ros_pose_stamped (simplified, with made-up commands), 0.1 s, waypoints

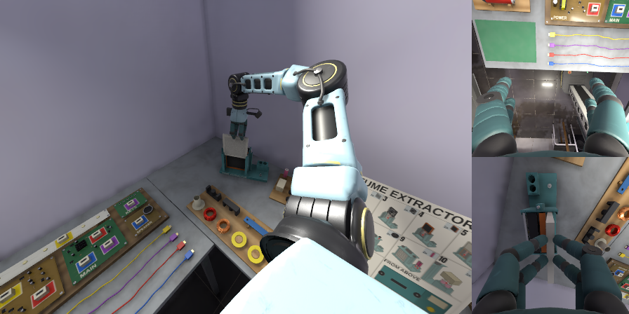R 466 -550 249, 1 1 -100, -38 93 1, 6, tips 19 -11 130, 19 11 130, -19 11 131, -19 -11 130. L 396 387 343, 0 0 -100, 0 -100 0, 112, tips 19 66 131, 19 -66 131, -19 -66 131, -19 66 131. Base. Head -52 40. Camera 105 -67 631, 47 -60 -64, -79 -62 0
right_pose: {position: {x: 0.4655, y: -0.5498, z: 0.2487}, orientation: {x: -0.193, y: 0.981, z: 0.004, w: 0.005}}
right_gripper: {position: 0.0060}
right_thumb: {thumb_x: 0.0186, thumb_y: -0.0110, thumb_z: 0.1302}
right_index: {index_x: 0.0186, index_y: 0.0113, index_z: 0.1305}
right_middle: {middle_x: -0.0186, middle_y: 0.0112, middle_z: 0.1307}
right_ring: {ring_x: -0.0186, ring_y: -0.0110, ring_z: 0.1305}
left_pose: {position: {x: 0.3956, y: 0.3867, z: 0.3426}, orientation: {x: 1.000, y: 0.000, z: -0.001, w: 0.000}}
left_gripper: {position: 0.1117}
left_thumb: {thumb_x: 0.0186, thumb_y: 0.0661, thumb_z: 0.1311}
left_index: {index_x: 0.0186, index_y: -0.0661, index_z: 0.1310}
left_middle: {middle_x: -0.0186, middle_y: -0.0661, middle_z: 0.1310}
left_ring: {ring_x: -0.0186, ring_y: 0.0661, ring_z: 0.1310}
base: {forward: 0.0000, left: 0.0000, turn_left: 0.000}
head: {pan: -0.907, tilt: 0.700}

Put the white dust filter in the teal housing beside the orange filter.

right_pose: {position: {x: 0.4651, y: -0.5498, z: 0.1946}, orientation: {x: -0.197, y: 0.980, z: 0.006, w: 0.000}}
right_gripper: {position: 0.0000}
right_thumb: {thumb_x: 0.0186, thumb_y: 0.0020, thumb_z: 0.1252}
right_index: {index_x: 0.0186, index_y: -0.0115, index_z: 0.1185}
right_middle: {middle_x: -0.0186, middle_y: -0.0128, middle_z: 0.1177}
right_ring: {ring_x: -0.0186, ring_y: 0.0116, ring_z: 0.1185}
left_pose: {position: {x: 0.3955, y: 0.3867, z: 0.3418}, orientation: {x: 1.000, y: 0.001, z: 0.000, w: 0.000}}
base: {forward: -0.0001, left: 0.0001, turn_left: 0.000}
head: {pan: -0.906, tilt: 0.700}
